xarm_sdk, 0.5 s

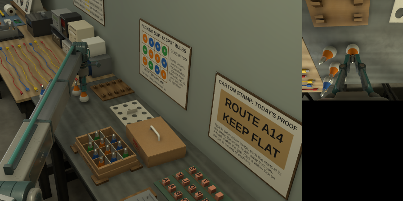R 1015 288 904, 0 0 -100, -64 -77 0, 12. Base. Camera -489 -583 1868, 81 26 -52, 32 -95 2
arm.set_servo_cartesian([1015.3, 288.0, 904.2, 180.0, 0.1, -39.6])
arm.set_gripper_position(110)
base.move(0.0, 0.0, 0.0)

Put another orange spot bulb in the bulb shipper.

arm.set_servo_cartesian([970.4, 263.8, 992.9, 180.0, 0.1, -39.6])
arm.set_gripper_position(0)
